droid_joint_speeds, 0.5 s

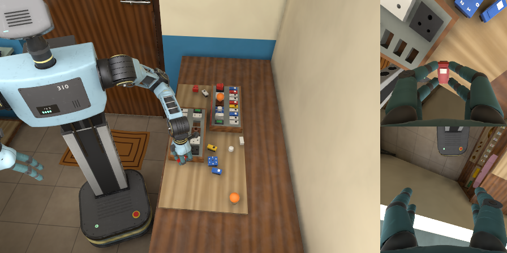R joints 126 44 -101 115 -60 92 159, 380 -130 427, 0 0 -100, 0 100 0, 112, tips 19 -66 131, 19 66 131, -19 66 131, -19 -66 131. L joints -41 29 28 130 -142 95 15, 247 405 97, 2 2 -100, 96 27 3, 15, tips 19 15 129, 19 -16 130, -19 -16 130, -19 15 130. Torso joints 807. Base. Camera 926 226 1132, -62 20 -76, 30 95 0

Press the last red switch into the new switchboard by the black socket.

[0.00, 0.00, 0.00, 0.00, 0.00, 0.00, 0.00, 0.00, 0.000, 0.000, 0.000, 0.000, 0.000, 0.000, 0.000, 0.000, 0.000, 0.000, 0.000, 0.000, -0.15, -0.25, 0.15, 0.12, -0.14, 0.09, 1.91, 1.00, 0.000, 0.000, 0.000, 0.000, 0.000, 0.000, 0.000, 0.000, 0.000, 0.000, 0.000, 0.000, 0.000, 0.000, 0.000, 0.000]
